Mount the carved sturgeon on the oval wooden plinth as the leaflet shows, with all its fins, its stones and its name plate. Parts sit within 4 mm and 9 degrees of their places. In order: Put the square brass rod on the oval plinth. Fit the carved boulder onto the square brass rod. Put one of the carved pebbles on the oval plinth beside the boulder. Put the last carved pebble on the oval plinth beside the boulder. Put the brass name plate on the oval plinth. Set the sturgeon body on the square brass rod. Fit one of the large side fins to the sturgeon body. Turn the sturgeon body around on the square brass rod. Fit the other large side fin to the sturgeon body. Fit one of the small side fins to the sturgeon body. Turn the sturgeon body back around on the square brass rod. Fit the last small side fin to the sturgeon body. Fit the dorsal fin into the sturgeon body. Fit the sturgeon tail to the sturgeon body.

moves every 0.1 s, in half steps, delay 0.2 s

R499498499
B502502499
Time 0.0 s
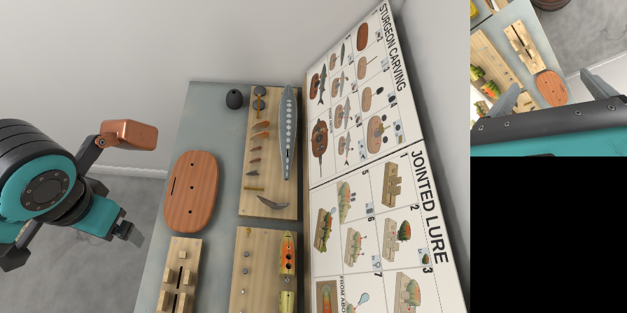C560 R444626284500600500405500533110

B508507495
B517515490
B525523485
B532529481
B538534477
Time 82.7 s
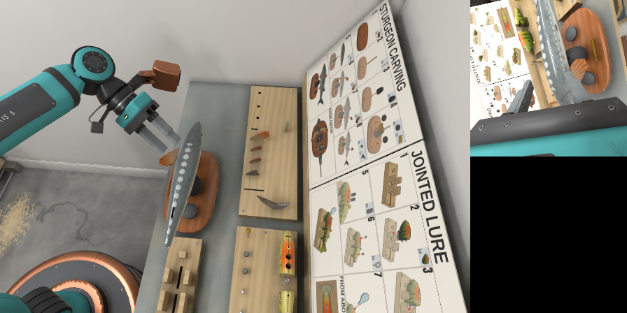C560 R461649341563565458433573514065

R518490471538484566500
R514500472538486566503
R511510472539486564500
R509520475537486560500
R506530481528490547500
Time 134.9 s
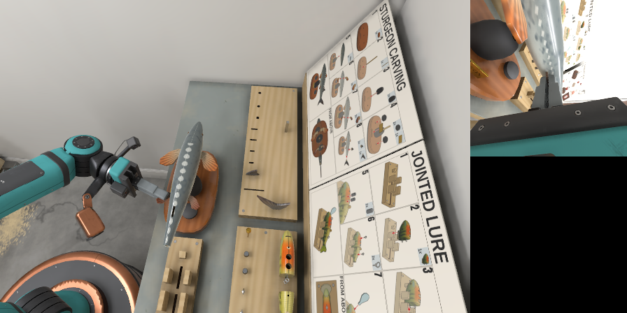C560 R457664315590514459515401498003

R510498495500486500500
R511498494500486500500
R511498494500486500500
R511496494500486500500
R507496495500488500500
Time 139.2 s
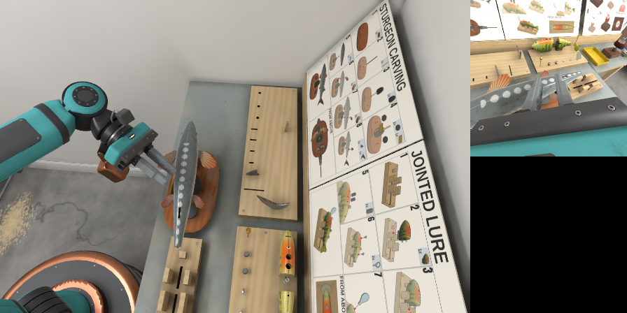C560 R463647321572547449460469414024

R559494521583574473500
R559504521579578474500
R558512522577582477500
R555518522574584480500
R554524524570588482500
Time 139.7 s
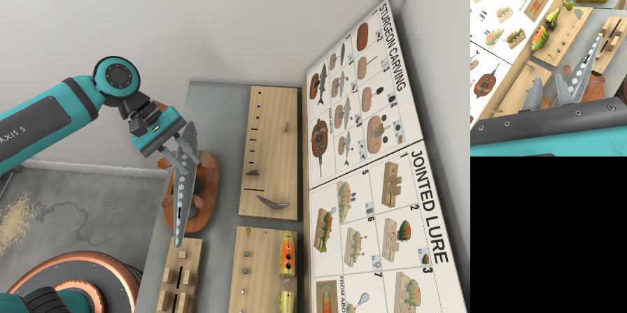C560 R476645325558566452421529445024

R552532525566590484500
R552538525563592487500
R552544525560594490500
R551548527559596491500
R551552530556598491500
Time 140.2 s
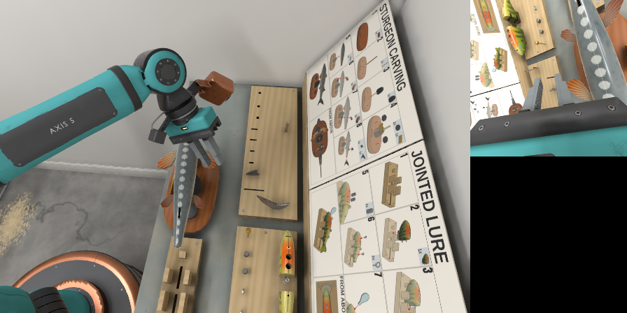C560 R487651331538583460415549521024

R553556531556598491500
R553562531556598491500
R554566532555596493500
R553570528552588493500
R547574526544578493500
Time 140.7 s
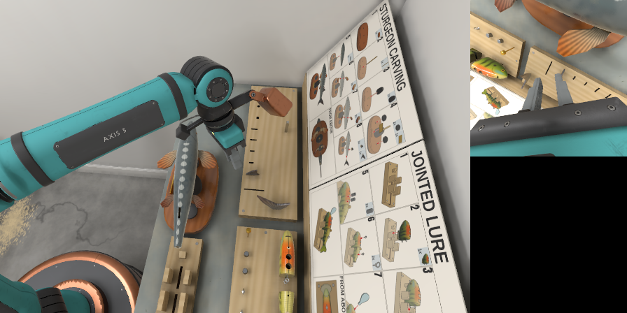C560 R499663337520595478458529586024

R533566517532556494500
R520552510520534496500
R510532504
hold
hold
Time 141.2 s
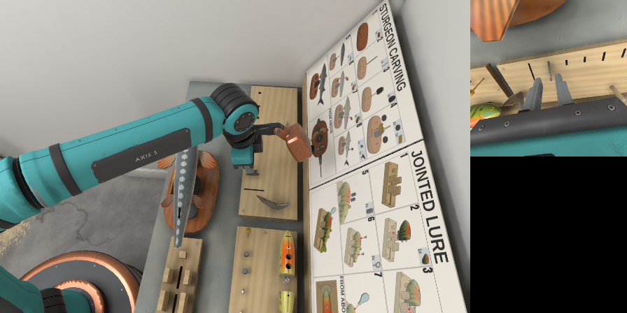C560 R508678342517599497509501600024

R497498500
R497496500500500500500
hold
R497506500500500500496
R499524499
R499540499500500500496
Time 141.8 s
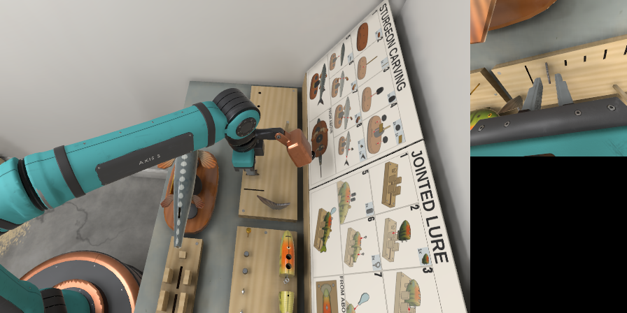C560 R508679342517598498510500600021

R501548499
R501540499
hold
hold
hold
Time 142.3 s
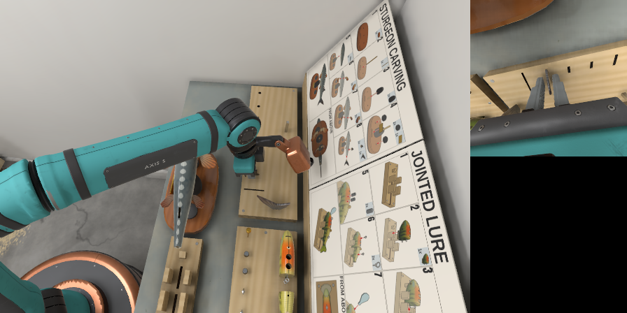C560 R509688342517599498510500600016

R496498499501500499484
hold
hold
hold
hold
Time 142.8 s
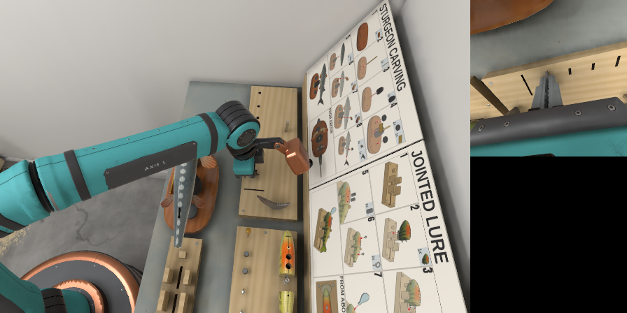C560 R509688342517598498510500600003

hold
hold
R497496500
R496496502
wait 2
R496482502
R496468499500502500500
R487446491501508501500
R475432480501520501500
R457420461503540503500
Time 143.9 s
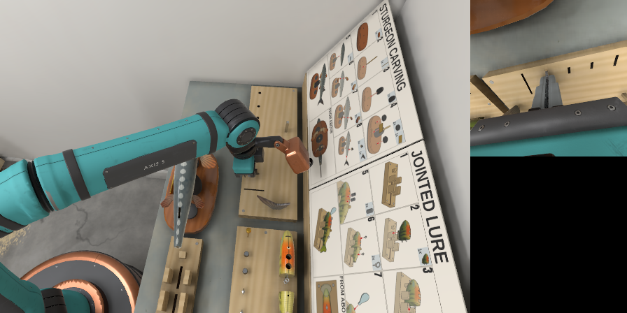C560 R509687342518598498510500599003

R439416442503558505500
R421412424505576507500
R407412412506588508500
R400414405506596508500
R397418402506600508500
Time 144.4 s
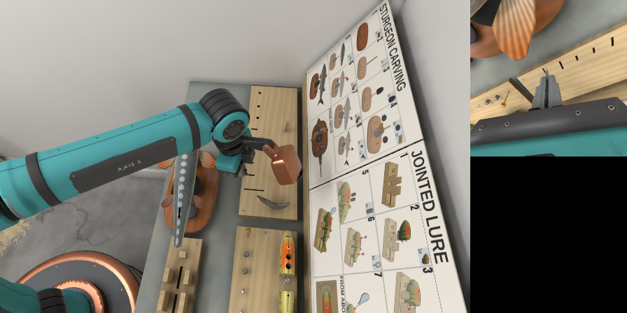C560 R498670332514599496545497589003

R394424402508602509500
R393430401508602509500
R397444408508598509500
R406460419506588508500
R430486443505566507500
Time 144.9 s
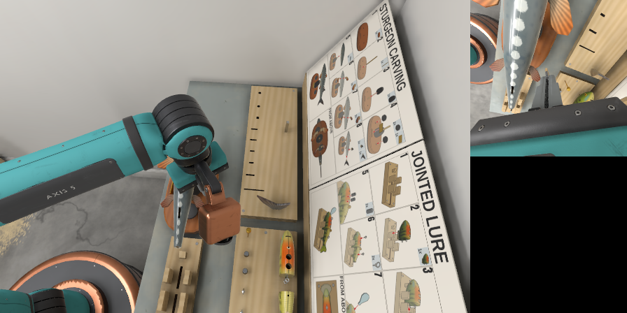C560 R480655314506600495590497544003

R454506464502544504500
R476514484
hold
hold
hold
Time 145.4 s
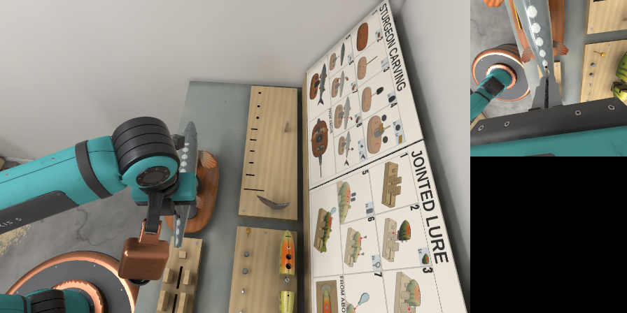C560 R466653302500600497600500499003

hold
R499500499
R499504499499500501500
R499508499
R497510500
R497510500
R497510500500502500500
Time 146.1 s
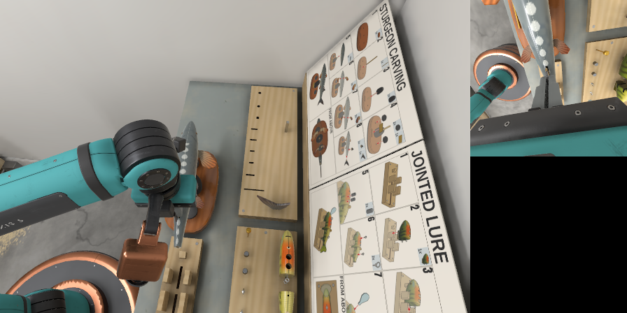C560 R466654302500600497600500499003

R497512500
R499512501
R497510503
R499510501
R497506500
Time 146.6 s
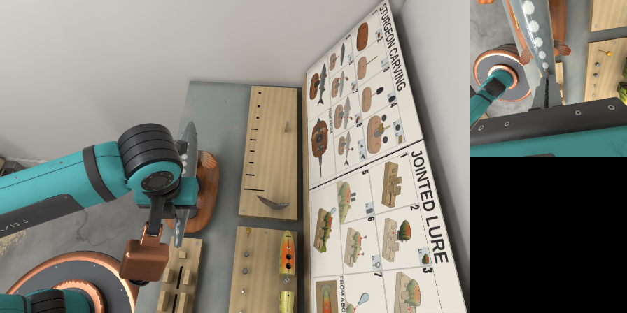C560 R466656302499600496600501498003

hold
R497500500
hold
hold
R496498499
R492498500500504500500
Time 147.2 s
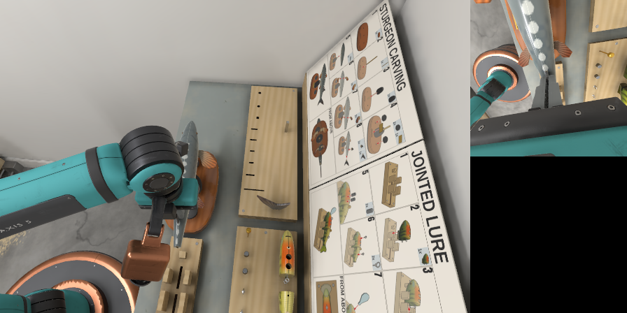C560 R466658303499600496600501498003

R489498501500508500500
R486498501500510500500
R487498499500510500500
R487498499500510500500
R490498499
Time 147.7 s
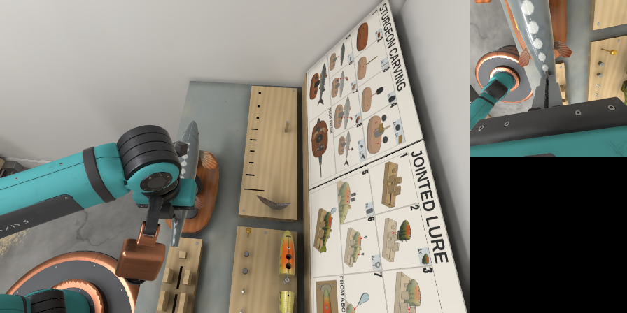C560 R465658303499600496600501494003

hold
hold
hold
R497498500500500500521
hold
hold
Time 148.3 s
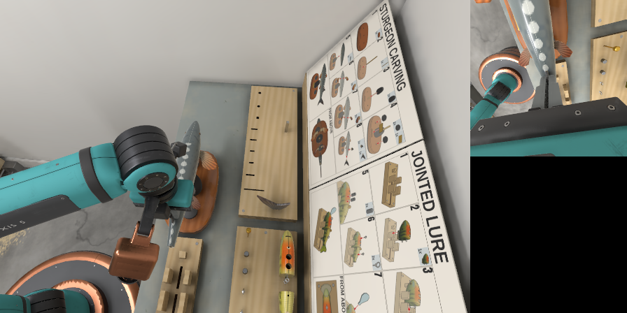C560 R464658303499600496600501490003

hold
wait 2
R499484499
R497472497
R498458496
R505452497499496499500
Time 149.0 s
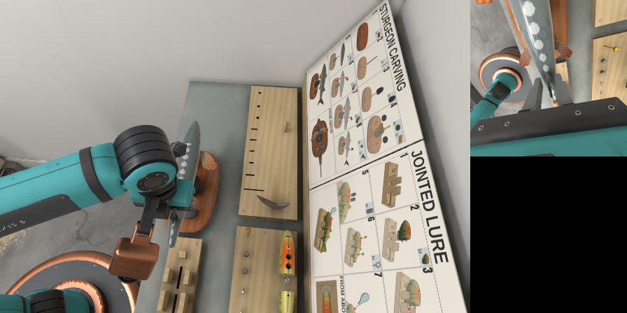C560 R464658303499600496600501490024

R534460501493480493500
R570476506485458487500
R608502511478436480500
R631522515470420476503
R645540517467412473500
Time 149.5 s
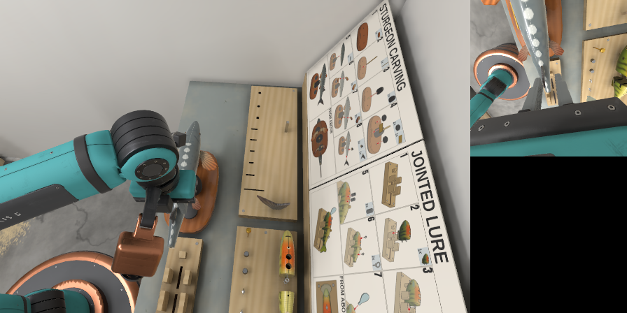C560 R468650303502600493600498500024

R651548523467408471500
R653552524466408469500
R652554526466408469500
R649558529466408469500
R645560530469408469500
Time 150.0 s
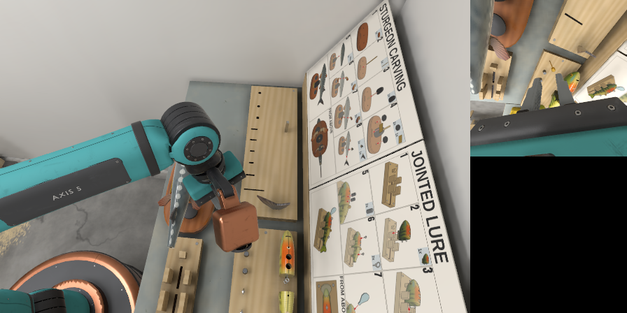C560 R501659308531593480576488564027

R629562530470412470500
R606560528473422473500
R571552523480442480500
R536542516489462485500
R512524508495480490500
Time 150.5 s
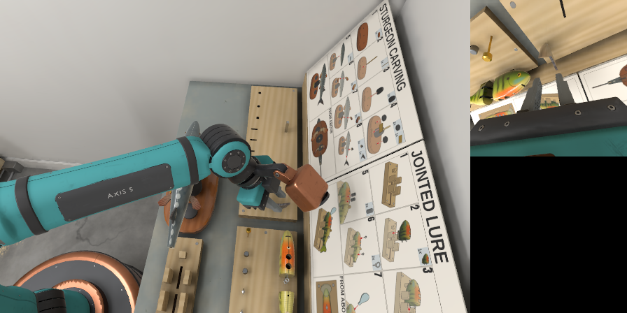C560 R527671314556582488527496596027

hold
hold
hold
R499498499
hold
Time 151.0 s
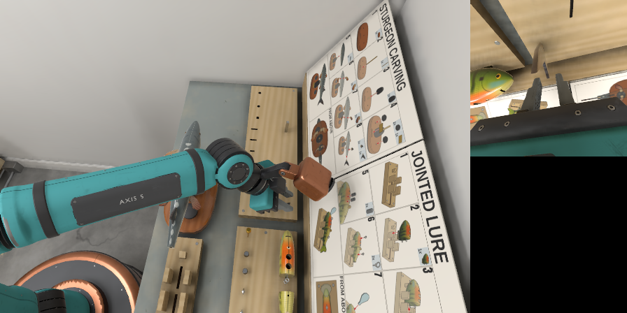C560 R532677316563578494510500599027

R493502499
R483510501
R473520503500500500495
R465530503
R462534504
R465530503500500500497
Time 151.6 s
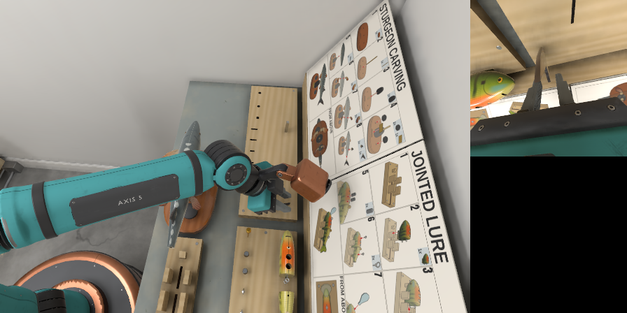C560 R530678316563578494510500599022

R473522503
R483512501
R492504500
hold
R497496500500500500481
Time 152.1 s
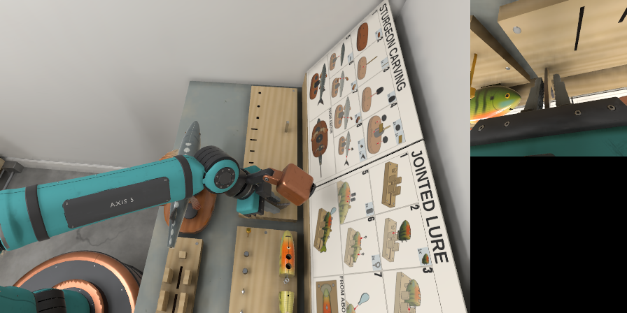C560 R524685317563578493510500599019

hold
hold
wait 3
R497488500
R497478500
R497470500
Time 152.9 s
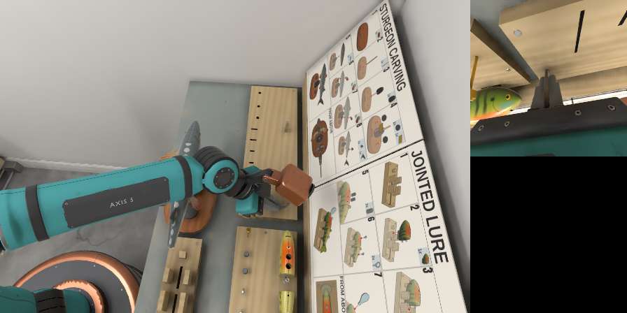C560 R524685317563578493510500599005

R497468497
R497462492509506502500
R491454484519514506500
R463448469542528513500
R427448459561540522500
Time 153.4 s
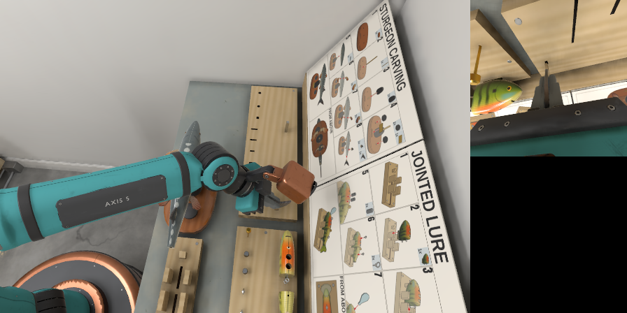C560 R524679316562578494512498599005

R395452449574550529500
R378458447581554532500
R373466440580556537500
R373472435577554542500
R377476427575552548500
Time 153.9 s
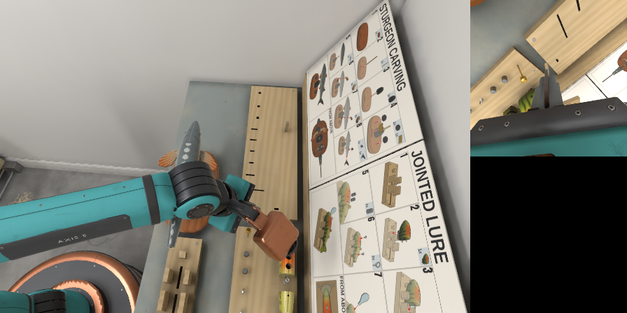C560 R507670307549586515545460580005

R381480420574548553500
R386484411570544557500
R390488407569540561500
R396490404566536564500
R400492405565534566500
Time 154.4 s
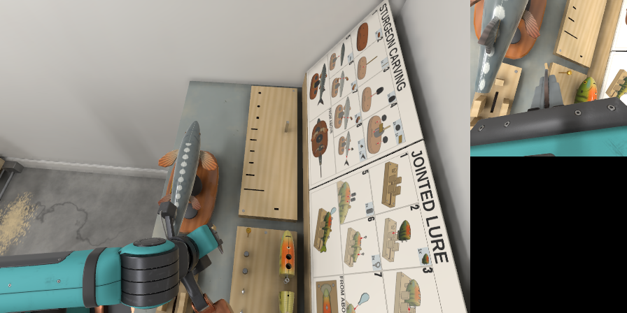C560 R483666290529583547583453531005

R406492419562532563500
R414492437557530559500
R437494471544522547500
R460494499529512531500
R481498512515504516500
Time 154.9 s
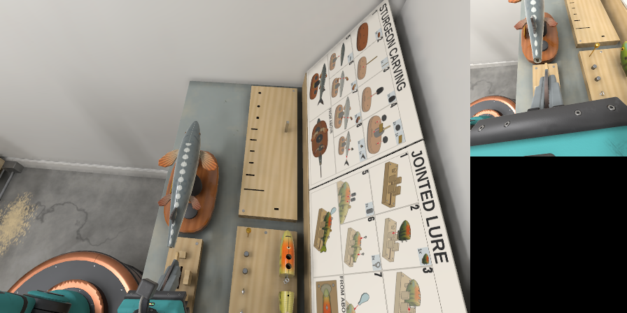C560 R464664274512564576599489494005

hold
hold
hold
hold
hold
R497498500
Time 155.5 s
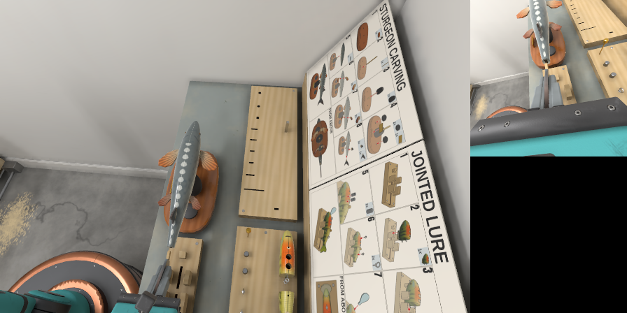C560 R461664275508557581600500490005

R499500504
R499502510503502500500
R499502513
R501500514
R501498514
R501496514
R498496514
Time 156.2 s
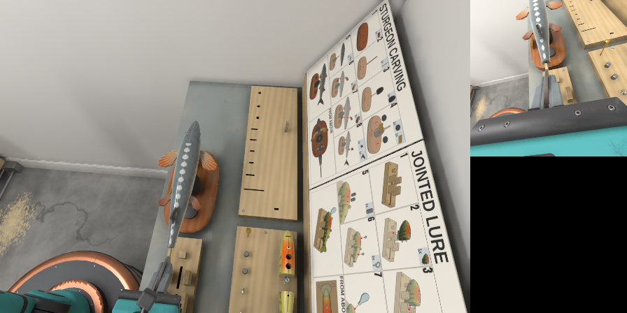C560 R461665277509556582599500489005

R498496514
R498498514
R499498513
R499498513
R499498510
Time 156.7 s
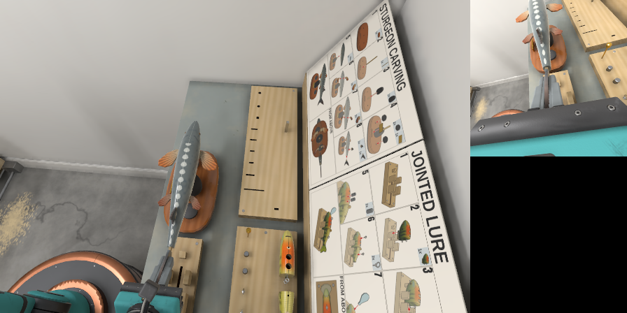C560 R461665280508557582599501489005

R499498507
hold
hold
hold
hold
R497498503500500500524
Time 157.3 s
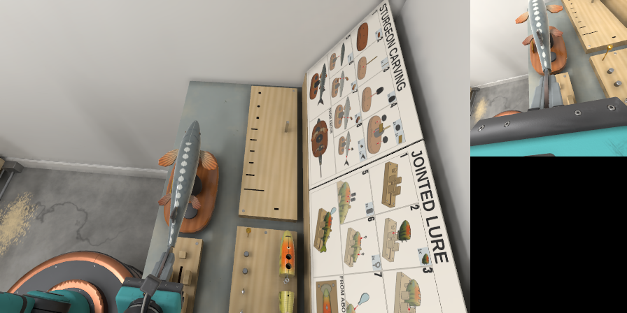C560 R462665282509557582599500489005

hold
R497498500
hold
hold
hold
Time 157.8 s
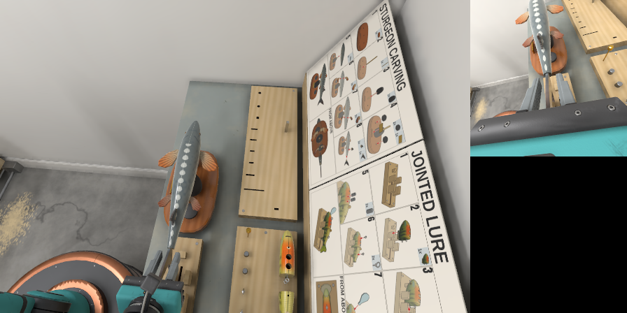C560 R462665282509557582599500489029

hold
R496494486
R494488471
R492482449
R491478435
R490476424
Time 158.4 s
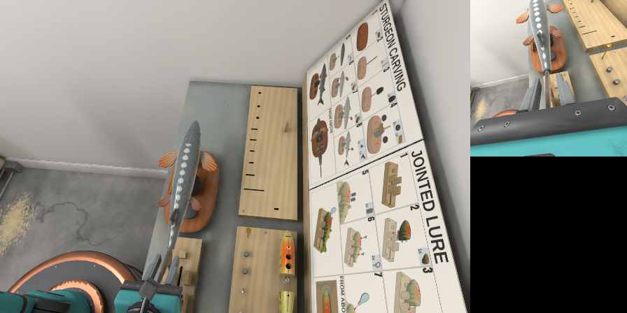C560 R461664279509557582599500489029

R487474421
R479468425
R467460435
R445446448
R424436462
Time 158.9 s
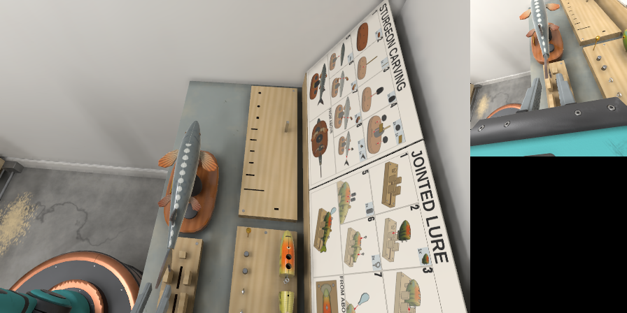C560 R459659264509556582599500489029

R414432474
R414434482
R430446488
R449462492
R470478495
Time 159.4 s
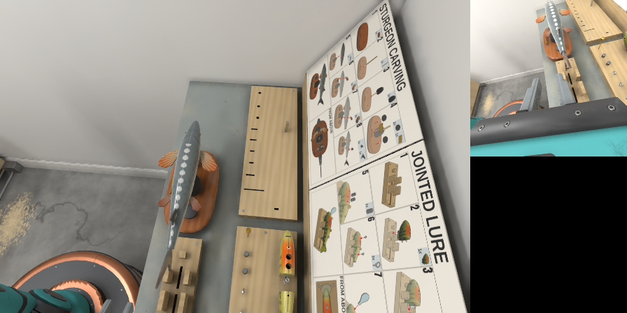C560 R443645257509557582599500489029

hold
hold
hold
hold
hold
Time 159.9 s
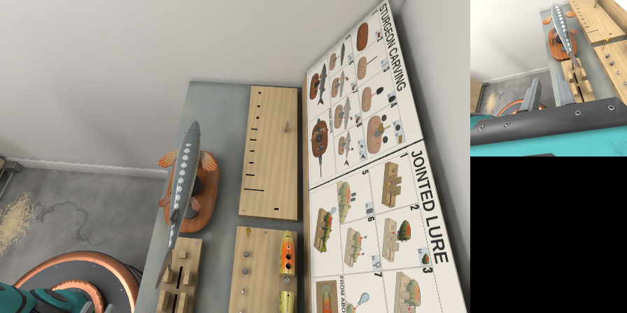C560 R440643256509557582599500489029

hold
hold
hold
hold
hold
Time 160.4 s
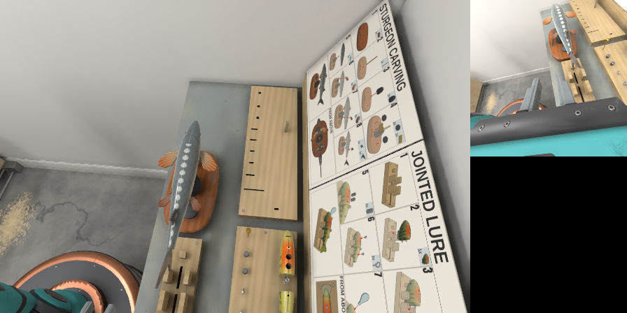C560 R440643256509557582599500489029

done
